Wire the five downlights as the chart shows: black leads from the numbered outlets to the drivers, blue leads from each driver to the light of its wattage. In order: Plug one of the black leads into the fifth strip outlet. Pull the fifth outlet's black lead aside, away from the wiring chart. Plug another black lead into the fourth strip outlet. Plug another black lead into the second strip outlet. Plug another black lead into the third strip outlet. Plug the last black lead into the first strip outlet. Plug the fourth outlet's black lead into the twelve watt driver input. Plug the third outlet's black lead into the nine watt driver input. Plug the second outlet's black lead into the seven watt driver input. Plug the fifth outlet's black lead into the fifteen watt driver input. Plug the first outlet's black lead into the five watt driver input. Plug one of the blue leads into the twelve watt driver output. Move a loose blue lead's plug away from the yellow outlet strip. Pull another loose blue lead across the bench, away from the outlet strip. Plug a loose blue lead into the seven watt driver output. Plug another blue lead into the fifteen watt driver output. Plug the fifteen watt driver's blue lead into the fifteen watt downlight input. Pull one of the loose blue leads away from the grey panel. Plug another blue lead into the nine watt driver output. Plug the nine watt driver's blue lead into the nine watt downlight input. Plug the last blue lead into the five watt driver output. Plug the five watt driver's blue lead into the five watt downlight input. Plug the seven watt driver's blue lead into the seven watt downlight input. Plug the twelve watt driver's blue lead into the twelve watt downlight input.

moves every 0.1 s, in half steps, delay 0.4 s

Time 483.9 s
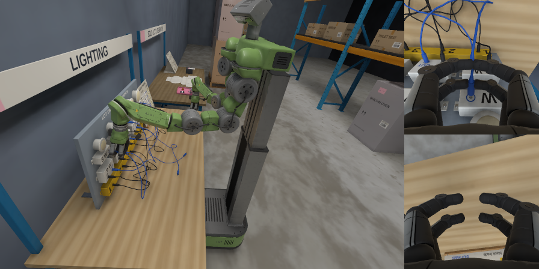C532 R502678623500600500482500402022t518481631i518519631m482519631r482480631e544625559 L416649427486599500500500400000t518506629i518496629m482489629r482511629e498605442

L489494499
L489494499
L487494501
L484494501
L482492501
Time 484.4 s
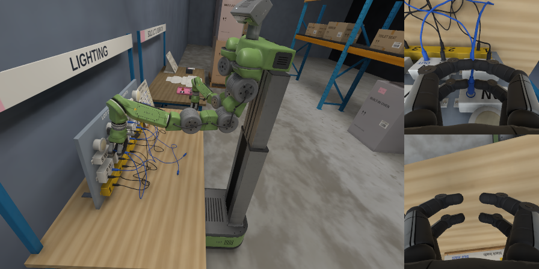C532 R502678623500600500482500402022t518481631i518519631m482519631r482480631e544625559 L414648427487599500500500400000t518506629i518496629m482489629r482511629e496604442

L479492500
hold
hold
L489494499
L494496500
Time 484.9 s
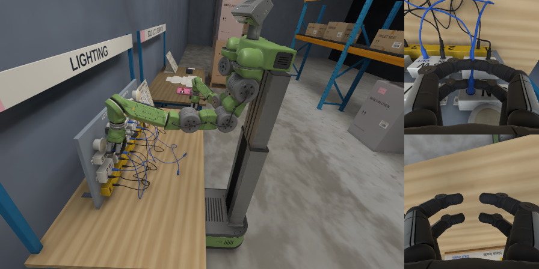C532 R502678623500600500482500402022t518481631i518519631m482519631r482480631e544625559 L413648427487599499500499400000t518506629i518496629m482489629r482511629e494602441

L497496500
L500498500
L503498500
hold
hold
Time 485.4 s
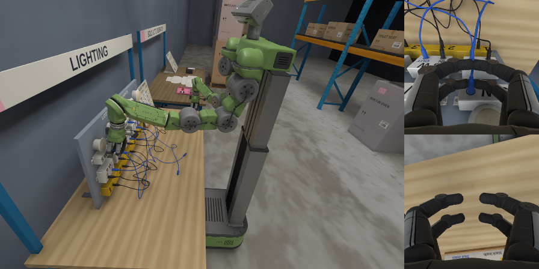C532 R502678623500600500482500402022t518481631i518519631m482519631r482480631e544625559 L413648427486599499500499400000t518506629i518496629m482489630r482511629e495603442

L503498500
L503500500t500490493i500516488m500518489r500483489
Lt500500498i500502496m500507496r500494496
Lt500510502i500488500m500495500r500505500
Lt500512501i500484501m500492501r500508501
Lt500513502i500483502m500492501r500509501
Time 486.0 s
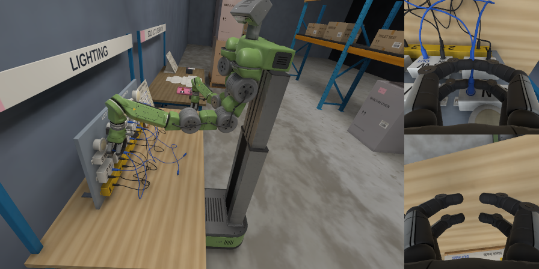C532 R501678623500600500482500402022t518481631i518519631m482519631r482480631e544625559 L413648427486599500500500400000t518506629i518496629m482489630r482511629e496603442

Lt500506501i500488502m500494501
Li500495501m500498500r500502501
L504492499t500499500i500501500
L508486500m500501500
L527484500
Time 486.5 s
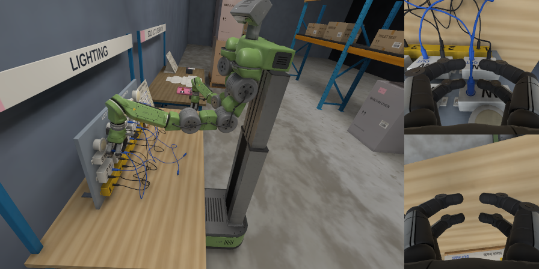C532 R501678623500600500482500402022t518481631i518519631m482519631r482480631e544625559 L413648427486599500500500400022t518519631i518481630m482482630r482518630e496603442

L548488499499500501500
L571488503
L586488508500498500500
L588494520501492499500
L582506533501484499500
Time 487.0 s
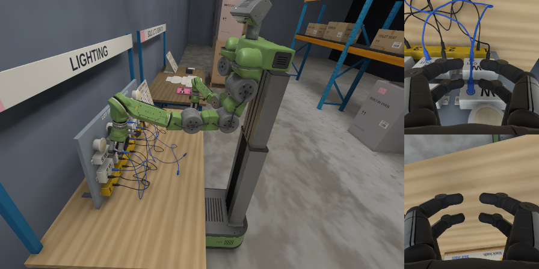C532 R501678623500600500482500402022t518481631i518519631m482519631r482480631e544625559 L418645427485599499500499400022t518519631i518481630m482481631r482519631e501605442

L567522553501476499500
L549534566502470496500
L536542572503464494500
L531546575503462494500
L531548572503458494500
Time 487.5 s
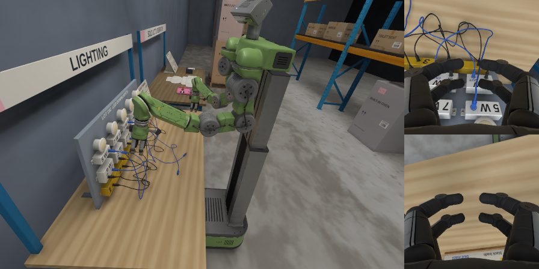C532 R502678623500600500482500402022t518481631i518519631m482519631r482480631e544625559 L438645433484599498509499400022t518519631i518481630m482481631r482519631e518609446

L532550568503454494500
L537552564503450494500
L541556560506448495500
L543556556507446493500
L544558552507442493500
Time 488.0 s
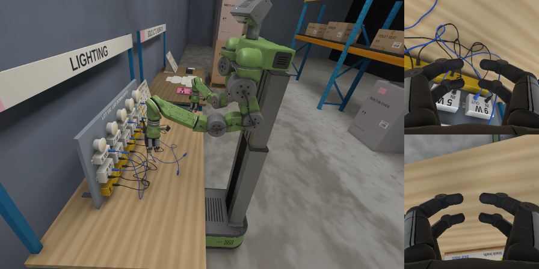C532 R501678623500600500482500402022t518481631i518519631m482519631r482480631e544625559 L448657453490599495544500410022t518519631i518481630m482481631r482519631e529612453

L547560546507442496500
L551564538509446498500
L553568525507452499500
L556570517504456499500
L558570504503462500500
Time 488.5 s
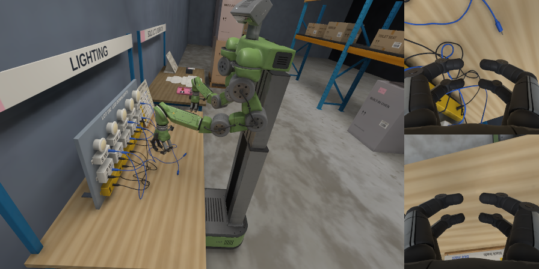C532 R501678623500600500482500402022t518481631i518519631m482519631r482480631e544625559 L459673469498600496583499444022t518519631i518481630m482481631r482519631e535613455

L558568496503468500500
L553562492501472501500
L544552492501476501500
L533538494500484500500
L520524495500490500500
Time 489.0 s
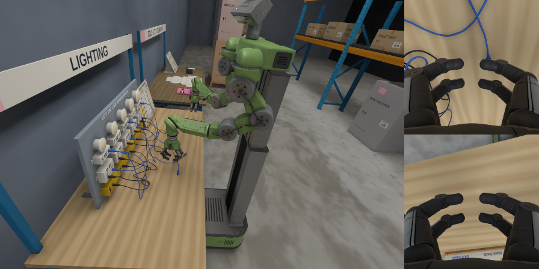C532 R502678623500600500482500402022t518481631i518519631m482519631r482480631e544625559 L474692474500600499599500484022t518519631i518481630m482481631r482519631e545618454

L510510496
L504502499
hold
hold
L500508500
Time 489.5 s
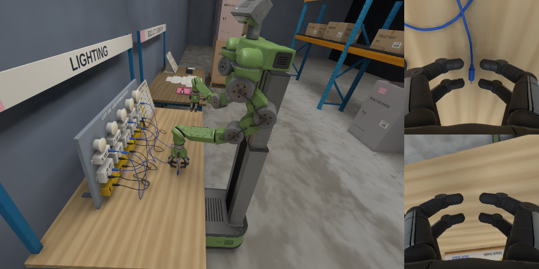C532 R502678623500600500482500402022t518481631i518519631m482519631r482480631e544625559 L483704473500600499600500501022t518519631i518481630m482481631r482519631e554620451

L500518500
L500526500
L500528500501502501500
L500526500
L501520499
L503516500
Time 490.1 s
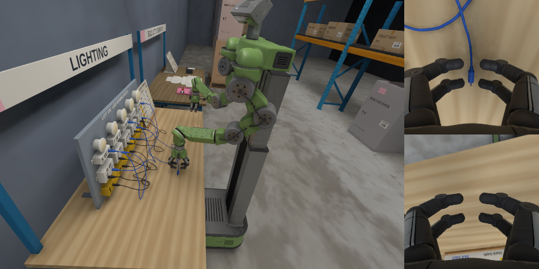C532 R502678623500600500482500402022t518481631i518519631m482519631r482480631e544625559 L483706473500600500600500500022t518519631i518481630m482481631r482519631e553621451

L503514500
hold
hold
Lt500499500i500502500m500503500r500498500
Lt500496500i500505500m500505500r500495500
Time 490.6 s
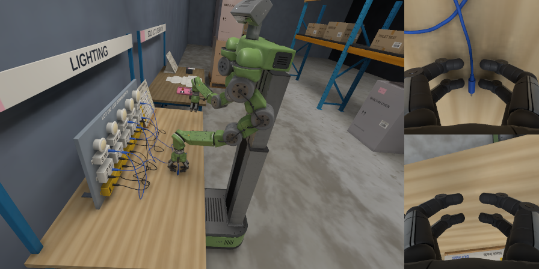C532 R502678623500600500482500402022t518481631i518519631m482519631r482480631e544625559 L482712473500600500600500499022t518519631i518481630m482481631r482519631e552623452

hold
Lt500496500i500505500m500505500r500495500
Lt500497500i500504500m500505500r500496500
Li500504501r500496501
Lt500497500i500504500m500499500r500501500
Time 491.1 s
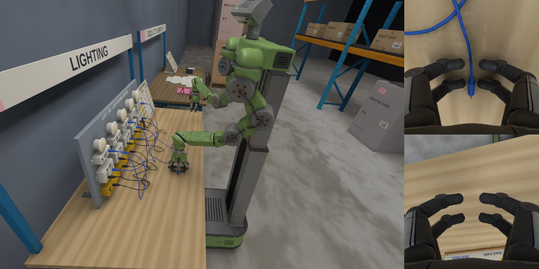C532 R502678623500600500482500402022t518481631i518519631m482519631r482480631e544625559 L483713473499600500600501499016t518516630i518484630m482485630r482516630e552624452

Lt500497500i500505500r500501500
Lt500496500i500505500m500499500
Lt500496500i500505500
Li500505501
Lt500496500i500505500
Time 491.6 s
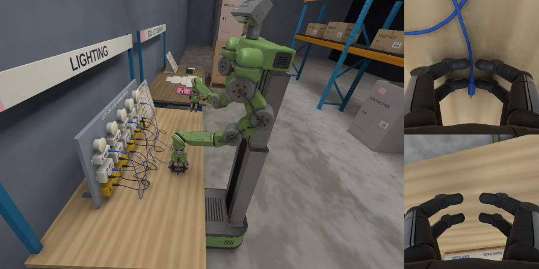C532 R502678623500600500482500402022t518481631i518519631m482519631r482480631e544625559 L483713473499600500600501500007t518512630i518489630m482487630r482513630e552624452

Li500505500
Lt500498500i500501499
Lt500495496i500509494m500509496r500492496
Lt500489492i500518488m500517490r500483491
Lt500485489i500524482m500522485r500478485
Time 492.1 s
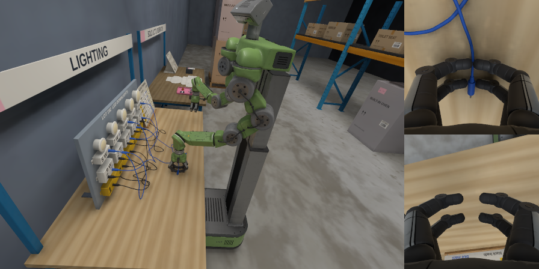C532 R502678623500600500482500402022t518481631i518519631m482519631r482480631e544625559 L482713473499600500600501500000t518509631i518493631m482486631r482514630e552624452

L501494499r500479487
L500486500i500522484
L500476500
L501472499
L500472500
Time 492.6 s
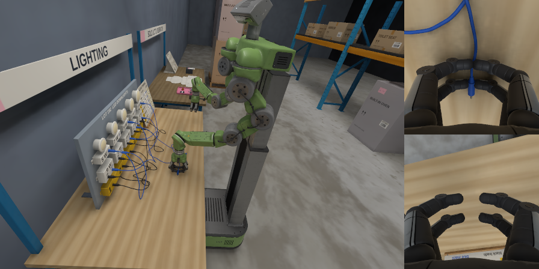C532 R502678623500600500482500402022t518481631i518519631m482519631r482480631e544625559 L483713473499600500600501499000t518508630i518495630m482489629r482511629e552624452

L501476499m500521487
L501484499
hold
hold
hold
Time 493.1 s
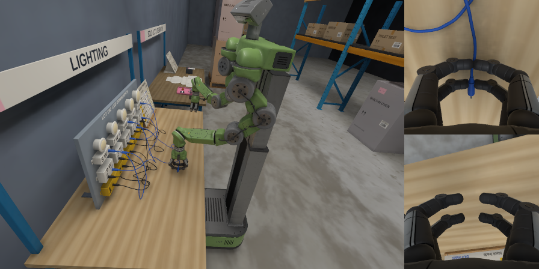C532 R502678623500600500482500402022t518481631i518519631m482519631r482480631e544625559 L482707473499600500600501499000t518508630i518495630m482489629r482511629e553622451

L492484500500506500500
L483464502500512500500
L473442503500520500500
L466426501500526500500
L460420501499530499500
L459422500499536499500
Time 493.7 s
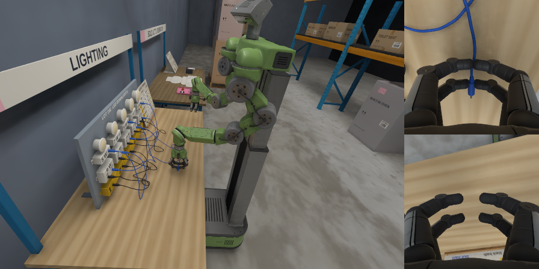C532 R502678623500600500482500402022t518481631i518519631m482519631r482480631e544625559 L482704473499600500600501498000t518508630i518495630m482489629r482511629e553621451

L458422495497542500500
L457424491494546503500
L455426487493548504500
L455430484493552504500
L456434481493554504500
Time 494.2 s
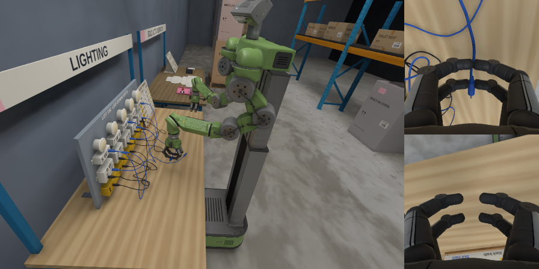C532 R502678623500600500482500402022t518481631i518519631m482519631r482480631e544625559 L472685474499600500596501472000t518508630i518495630m482489629r482511629e546616453

L457436480494554505500
L456438478494554505500
L454440477495554507500
L453442478495556507500
L451446479497556506500
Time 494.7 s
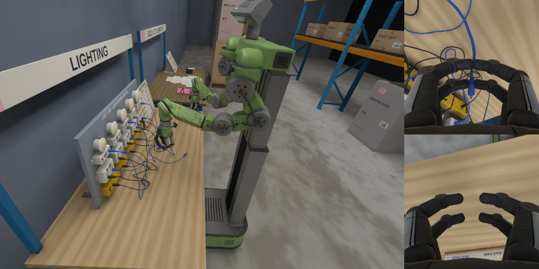C532 R502678623500600500482500402022t518481631i518519631m482519631r482480631e544625559 L459665470495600495572500431000t518508630i518495630m482489629r482511629e537611455

L444454480498552504500
L433468483500546503500
L423486487500532503500
L418504493501518501500
L428514498500508500500
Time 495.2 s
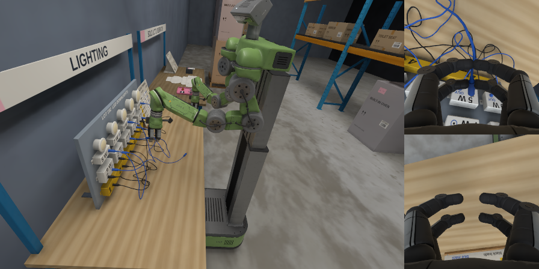C532 R501678623500600500482500402022t518481631i518519631m482519631r482480631e544625559 L446649465487599496527500404000t518507630i518496630m482489629r482511629e527608456

L442516499
L462512500
L479508500
L492504500
hold
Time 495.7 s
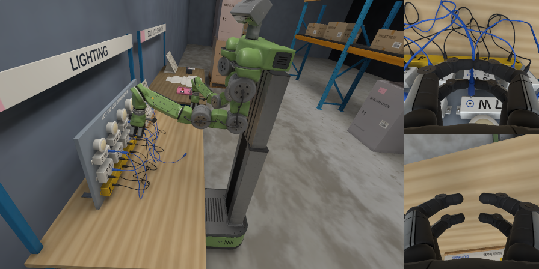C532 R501678623500600500482500402022t518481631i518519631m482519631r482480631e544625559 L423647462487599500500500400000t518507630i518496630m482489629r482511629e505604456

hold
hold
hold
hold
hold
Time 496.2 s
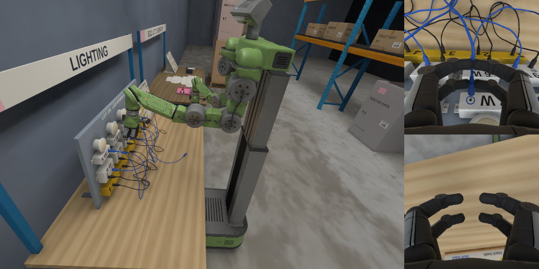C532 R502678623500600500482500402022t518481631i518519631m482519631r482480631e544625559 L418649462486599500501500400000t518507630i518496630m482489629r482511629e502604456

hold
L500500500
L496500501
L493500501
L493498498
L496500498
L496498498
L496494498
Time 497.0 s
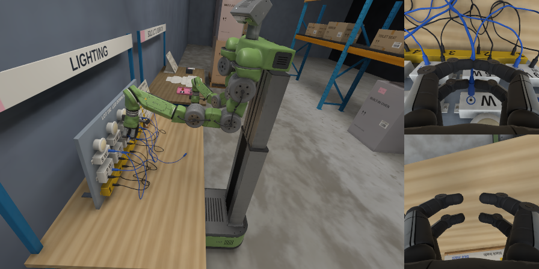C532 R502678623500600500482500402022t518481631i518519631m482519631r482480631e544625559 L417649462486599500501500400000t518507630i518496630m482489629r482511629e501604456

L496492498
L494490500
L492488500
L490490498
L490494498r500479486
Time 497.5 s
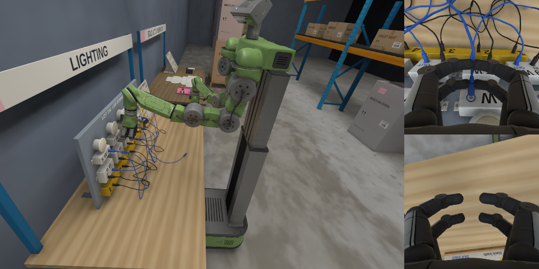C532 R502678623500600500482500402022t518481631i518519631m482519631r482480631e544625559 L416649462486599500501500400000t518507630i518496630m482489629r482511629e500603456

L489496499m500521486
L486494499
L486492499
L483492499
L483494499
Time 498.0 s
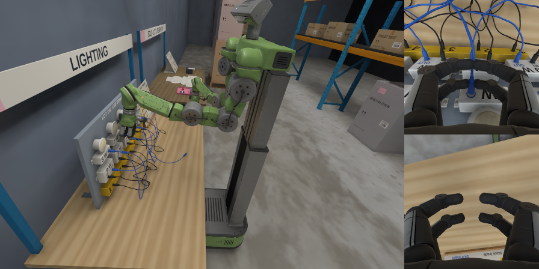C532 R502678623500600500482500402022t518481631i518519631m482519631r482480631e544625559 L414648462486599500501500400000t518507630i518496630m482489629r482511629e498602456

L483492499
L486492499501500501500
hold
L492496500
L497496500
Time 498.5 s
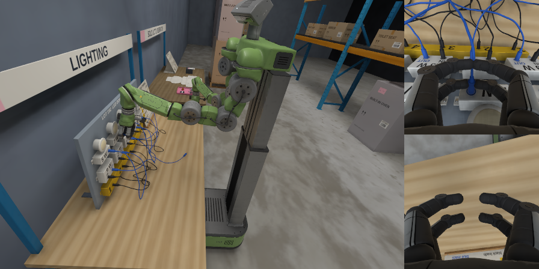C532 R502677623499600500482500402022t518481631i518519631m482519631r482480631e544625559 L413648462487599500500500400000t518507630i518496630m482489629r482511629e496601457

L500498500
L503500500
L504498499
hold
Li500522484
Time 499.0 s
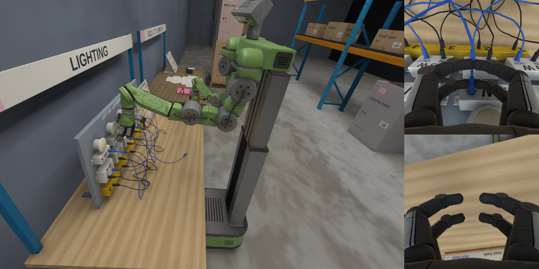C532 R502678623500600500482500402022t518481631i518519631m482519631r482480631e544625559 L413648462486599500500500400000t518507630i518496630m482489629r482512629e497601456

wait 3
Lt500485490
L504498499
hold
Li500522483
hold
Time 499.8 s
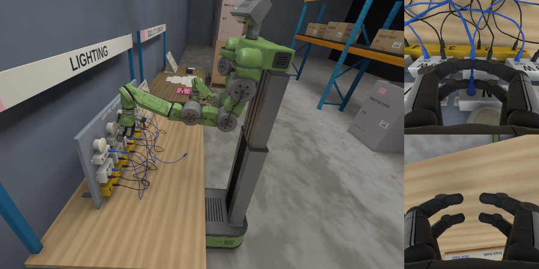C532 R501678623500600500482500402022t518481631i518519631m482519631r482480631e544625559 L413648462486599500500500400000t518507630i518496630m482489629r482511629e498601456

hold
Lt500487490i500520484m500520487r500480487
L506500497t500494495i500510492m500511493r500488493
Lt500506499i500494498m500498499r500501499
L504500499t500511501i500486500m500492501r500507501
Lt501512501i500484501m500491501r500508501
Lm500492501r500508501
Lt500503500i500495501m500497501r500504501
L501498499r500501500
L503492497t500499500i500501500m500501500r500499500
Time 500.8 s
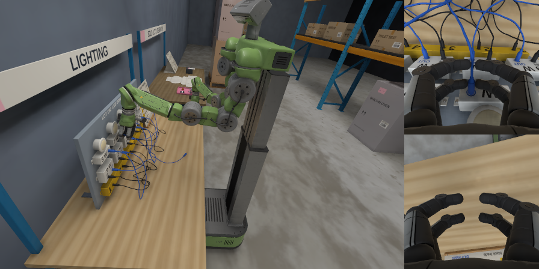C532 R502678623500600500482500402022t518481631i518519631m482519631r482480631e544625559 L414648462486599500500500400015t518517630i518485630m482484630r482516630e498601456

L509486498t500499500
L527486500
L548486499
L571486500
L588488504500504500500
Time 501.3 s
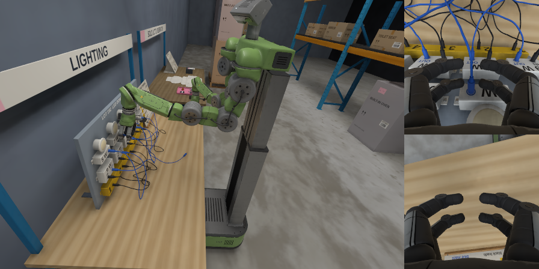C532 R501678623500600500482500402022t518481631i518519631m482519631r482480631e544625559 L414647462486599500500500400023t518519630i518481631m482481631r482520631e498601456

L593496513500514500500
L588504522500524497500
L581518535500534494500
L572532546499546493500
L560542554499554493500
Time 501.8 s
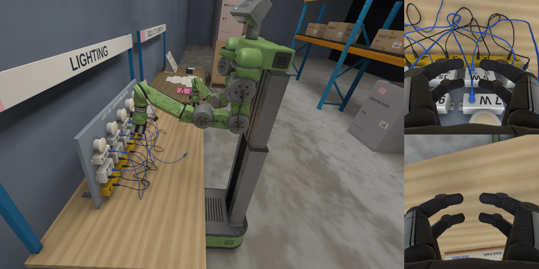C532 R502678623500600500482500402022t518481631i518519631m482519631r482480631e544625559 L431644463484599500498500400022t518519630i518481631m482481631r482519631e512604456

L554546556499558493500
L551548553497560494500
L552550550497560494500
L552552545497558494500
L551552541496558496500
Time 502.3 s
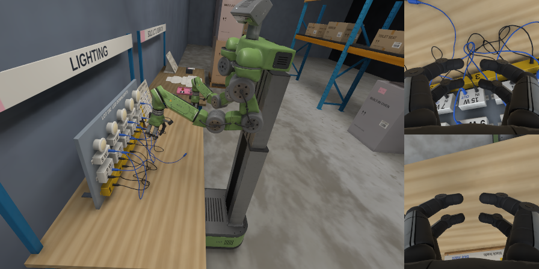C532 R501678623500600500482500402022t518481631i518519631m482519631r482480631e544625559 L451652477490599505454500411022t518519630i518481631m482481631r482519631e530611457

L551554538496558496500
L551556538497558497500
L551556538496560498500
L549558536496558498500
L548562535496558498500
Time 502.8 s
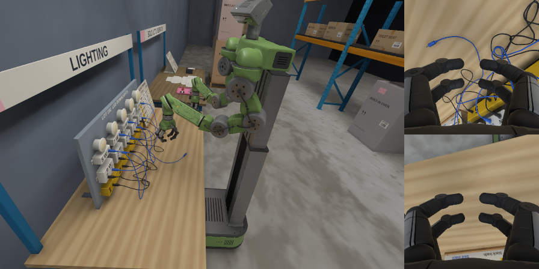C532 R502678623500600500482500402022t518481631i518519631m482519631r482480631e544625559 L464665488496600504417499445022t518519630i518481631m482481631r482519631e536617458

L548568532499558499500
L545574529500554500500
L541576525500550500500
L534568520501544501500
L529560514501536501500
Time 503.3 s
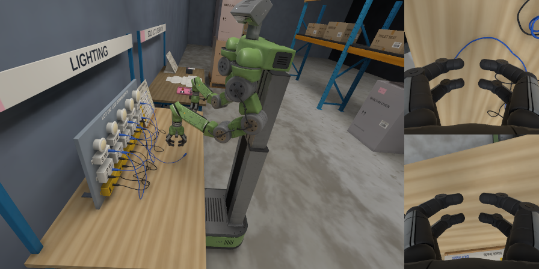C532 R502678623500600500482500402022t518481631i518519631m482519631r482480631e544625559 L478684500500600500400500504022t518519630i518481631m482481631r482519631e543626457

L522542510501526501500
L514526506501516501500
L507512502
hold
L501498499500500500500
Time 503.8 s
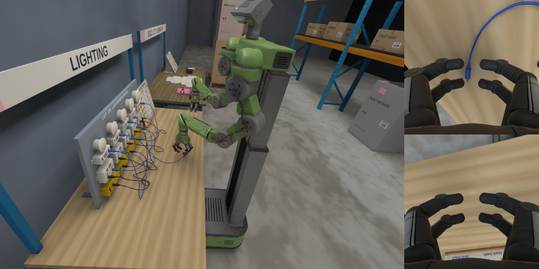C532 R502678623500600500482500402022t518481631i518519631m482519631r482480631e544625559 L486701505500600500408500539022t518519630i518481631m482481631r482519631e545632456

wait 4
L500500497
hold
L500500500
hold
hold
hold
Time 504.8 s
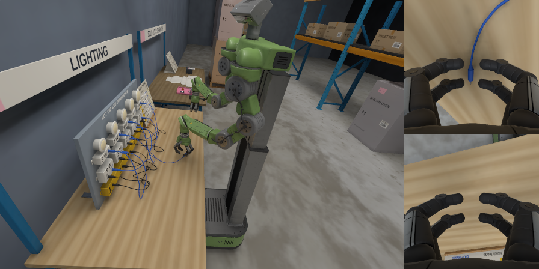C532 R502678623500600500482500402022t518481631i518519631m482519631r482480631e544625559 L487704505500600500410500544022t518519630i518481631m482481631r482519631e546633456

L503508497
L503518497
L503526497
L503530497
L503526497
L503522497
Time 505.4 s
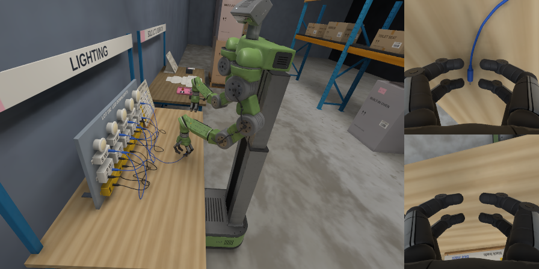C532 R502678623500600500482500402022t518481631i518519631m482519631r482480631e544625559 L487704505500600500410500544022t518519630i518481631m482481631r482519631e546633456

L501516499
L501514499
hold
hold
Lt500498500i500502500m500502500r500498500
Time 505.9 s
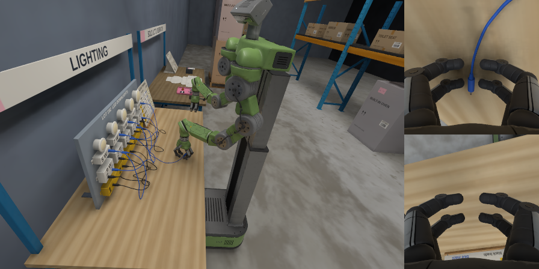C532 R502678623500600500482500402022t518481631i518519631m482519631r482480631e544625559 L488712505500600500410500544022t518519630i518481631m482481631r482519631e545635456

Lt500496500i500505500m500505500r500495500
hold
Lt500496500i500505500m500504500r500496500
Li500504501m500504501r500496501
Lt500497501i500504501m500504501r500496501
Lt500497501i500504501m500504501r500496501
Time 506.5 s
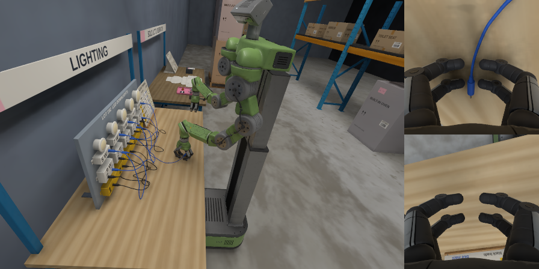C532 R502678623500600500482500402022t518481631i518519631m482519631r482480631e544625559 L488713505500600500410500544019t518517630i518483630m482482630r482517630e545635456

Lt500496500i500505500m500499500r500501500
Lt500496500i500505500
Lt500496500i500505500
Lt500496500i500505500
Lt500496500i500505500
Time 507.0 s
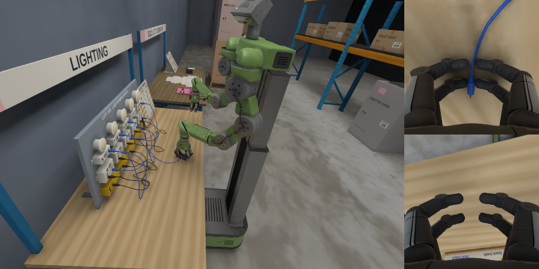C532 R502678623500600500482500402022t518481631i518519631m482519631r482480631e544625559 L488713505500600500410500544007t518512631i518489631m482487631r482513631e545635456

L503504497501500499500t500496500i500506500
Lt500497498i500506497m500505498r500495498
Lt500492493i500514490m500514492r500486492
Lt500486489i500522483m500521487r500479487
L501502499t500485489i500523482m500521486r500479486
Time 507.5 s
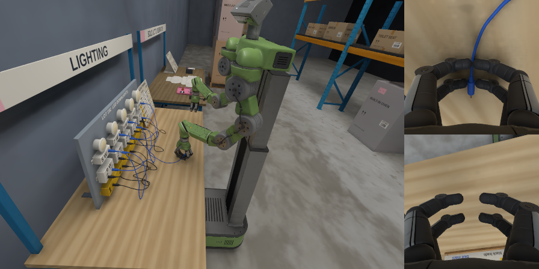C532 R502678623500600500482500402022t518481631i518519631m482519631r482480631e544625559 L488713505500600500410500544000t518508631i518493632m482486631r482514631e545635456

L501494499i500522484
L501486499
L501476499
L501472499
L500472500
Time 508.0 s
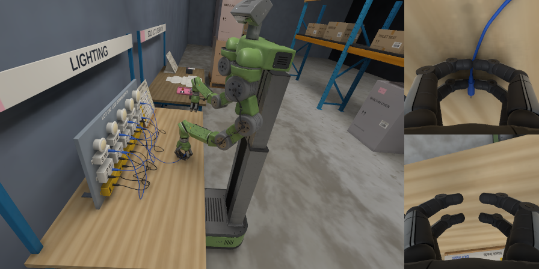C532 R502678623500600500482500402022t518481631i518519631m482519631r482480631e544625559 L488713505500600500410500544000t519507630i518495630m482489629r482511629e545635456

L500476497
L501486499
L501494499
hold
hold
